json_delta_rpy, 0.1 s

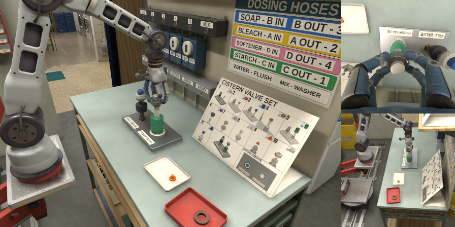R 777 -54 191, -1 0 -100, -11 99 0, 34, tips 19 -26 146, 18 24 147, -18 24 146, -18 -25 146. Camera 350 -830 621, 47 73 -49, 84 -54 0

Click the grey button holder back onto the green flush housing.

{"arm": {"rotation": {"roll": 0.0, "pitch": 0.0, "yaw": -13.0}, "grip": 0.15, "middle": {"middle_x": 0.0, "middle_y": 0.8, "middle_z": 0.9}, "ring": {"ring_x": 0.0, "ring_y": 0.1, "ring_z": 1.0}}}
